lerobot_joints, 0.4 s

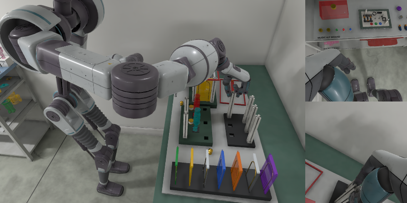R joints 106 31 -101 97 49 -69 82, 802 -43 1014, 3 0 -100, 99 -10 3, 5, tips 21 38 153, 24 73 155, 8 54 93. L joints -13 8 2 138 27 -108 38, 233 136 786, -56 -50 -66, -69 -15 71, 119, tips 21 14 152, 30 -130 154, 6 -130 154. Torso joints 523. Base. Camera 600 -828 1635, -17 74 -65, 98 16 -7
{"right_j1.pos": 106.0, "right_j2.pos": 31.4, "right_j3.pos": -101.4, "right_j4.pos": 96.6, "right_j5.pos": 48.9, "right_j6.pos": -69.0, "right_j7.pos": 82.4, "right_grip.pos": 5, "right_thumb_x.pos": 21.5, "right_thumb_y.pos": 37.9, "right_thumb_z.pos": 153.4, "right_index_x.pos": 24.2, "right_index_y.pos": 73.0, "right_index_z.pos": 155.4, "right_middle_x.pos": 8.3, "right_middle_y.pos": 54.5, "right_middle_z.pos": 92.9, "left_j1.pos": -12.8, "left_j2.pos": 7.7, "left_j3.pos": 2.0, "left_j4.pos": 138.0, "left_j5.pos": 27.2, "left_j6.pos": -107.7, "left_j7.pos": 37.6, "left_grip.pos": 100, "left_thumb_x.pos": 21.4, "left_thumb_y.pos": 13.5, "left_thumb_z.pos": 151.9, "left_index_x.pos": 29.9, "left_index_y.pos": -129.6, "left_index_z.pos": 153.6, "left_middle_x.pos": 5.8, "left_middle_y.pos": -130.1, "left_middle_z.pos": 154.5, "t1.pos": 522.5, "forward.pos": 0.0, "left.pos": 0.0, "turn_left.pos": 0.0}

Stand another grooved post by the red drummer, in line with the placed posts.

{"right_j1.pos": 106.8, "right_j2.pos": 31.6, "right_j3.pos": -100.7, "right_j4.pos": 97.0, "right_j5.pos": 49.8, "right_j6.pos": -69.8, "right_j7.pos": 81.7, "right_grip.pos": 0, "right_thumb_x.pos": 22.5, "right_thumb_y.pos": 53.9, "right_thumb_z.pos": 148.4, "right_index_x.pos": 26.6, "right_index_y.pos": 58.2, "right_index_z.pos": 150.4, "right_middle_x.pos": 8.3, "right_middle_y.pos": 53.8, "right_middle_z.pos": 85.9, "left_j1.pos": -12.9, "left_j2.pos": 7.7, "left_j3.pos": 2.0, "left_j4.pos": 138.0, "left_j5.pos": 27.2, "left_j6.pos": -107.7, "left_j7.pos": 37.6, "left_grip.pos": 100, "left_thumb_x.pos": 21.4, "left_thumb_y.pos": 13.5, "left_thumb_z.pos": 151.9, "left_index_x.pos": 29.9, "left_index_y.pos": -129.6, "left_index_z.pos": 153.6, "left_middle_x.pos": 5.8, "left_middle_y.pos": -130.1, "left_middle_z.pos": 154.5, "t1.pos": 522.5, "forward.pos": 0.0, "left.pos": -0.1, "turn_left.pos": 0.0}
